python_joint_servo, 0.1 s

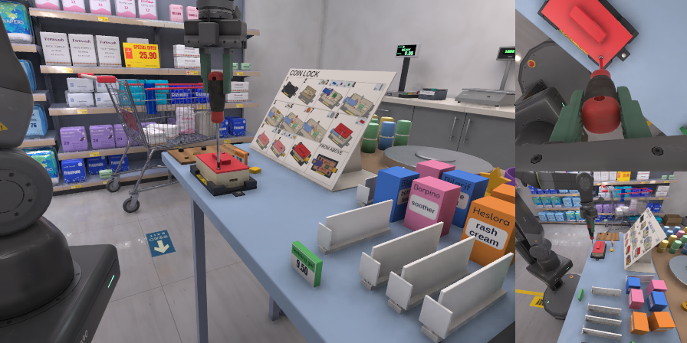R joints -40 8 87 0 84 153, 380 188 226, 1 1 -100, 93 -38 1, 31. Torso joints 378. Base. Camera 370 -440 266, 14 93 -33, 99 -14 3
arm.servo_j([-0.707, 0.134, 1.526, -0.001, 1.469, 2.662])
arm.gripper.move(0.031)
torso.move(0.378)
base.move(0.000, 0.000, 0.000)

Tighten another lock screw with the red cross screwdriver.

arm.servo_j([-0.705, 0.135, 1.538, 0.003, 1.451, 2.879])
arm.gripper.move(0.000)
